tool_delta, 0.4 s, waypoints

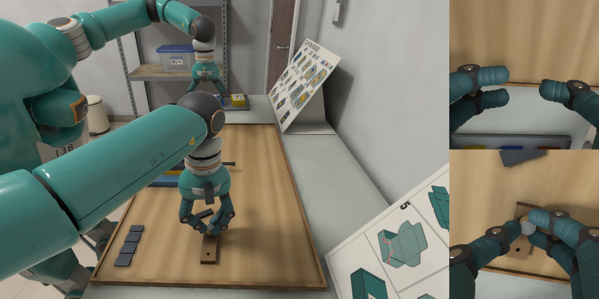R -38 380 322, 0 100 1, 97 0 24, 5, tips 0 -11 145, 12 12 146, -12 11 147. L -63 314 777, 0 100 0, -100 0 3, 25, tips 0 21 129, 12 -20 131, -12 -20 130. Base. Camera 430, -1 54 84, 100 2 0

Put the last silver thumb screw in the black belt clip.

R500500497500500500495t500506498i500497499m500495498 L500500500500500500501t500500500i500500500m500500500
